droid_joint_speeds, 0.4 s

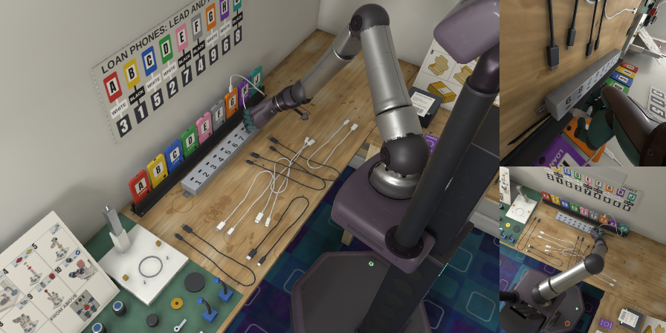R joints 32 59 19 98 -87 -35 -64, 641 -33 68, 90 0 -44, -16 93 -33, 4, tips 18 33 107, 19 59 108, 7 45 65, -10 42 57, -21 41 52. Torso joints 686. Base. Camera -175 811 1168, 45 -47 -76, -72 -69 0

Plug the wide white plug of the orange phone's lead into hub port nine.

[0.01, 0.04, 0.00, -0.02, 0.00, -0.02, 0.01, 1.00, 0.000, 0.000, 0.000, 0.000, 0.000, 0.000, 0.000, 0.000, 0.000, 0.000, 0.000, 0.000, 0.000, 0.000, 0.000, 0.000, 0.000, 0.000, 0.000]
